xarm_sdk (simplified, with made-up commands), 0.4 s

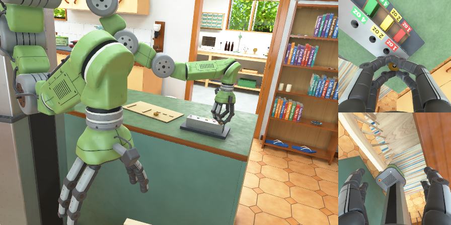R 328 -372 166, 2 0 -100, -62 -79 -1, 126, tips 18 -74 147, 18 74 147, -18 74 147, -18 -74 147. L 600 370 81, 0 0 -100, 90 44 0, 0, tips 19 -3 141, 18 -8 145, -18 -2 143, -18 6 144. Base. Camera 472 -724 474, -11 94 -33, 99 14 8
right.set_servo_cartesian([328.2, -372.2, 166.1, -179.4, -1.1, -38.2])
right.set_gripper_position(850)
right.move_thumb(18.4, -73.8, 146.7)
right.move_index(18.4, 73.6, 146.7)
right.move_middle(-18.4, 73.6, 146.7)
right.move_ring(-18.4, -73.6, 146.7)
left.set_servo_cartesian([599.7, 369.6, 81.0, 180.0, -0.2, 116.2])
left.set_gripper_position(0)
left.move_thumb(19.1, -2.5, 141.2)
left.move_index(18.4, -8.2, 144.9)
left.move_middle(-18.4, -2.4, 142.7)
left.move_ring(-18.4, 6.1, 144.5)
base.move(0.0, 0.0, 0.0)

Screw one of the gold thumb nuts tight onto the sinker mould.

right.set_servo_cartesian([328.1, -372.2, 166.1, -179.4, -1.2, -38.2])
left.set_servo_cartesian([599.6, 369.9, 82.2, 180.2, 0.0, 115.4])
left.move_thumb(16.2, 16.2, 148.9)
left.move_index(18.4, 7.7, 137.5)
left.move_middle(-18.4, -2.5, 143.8)
left.move_ring(-18.4, -0.4, 141.1)
base.move(0.0, -0.1, 0.0)
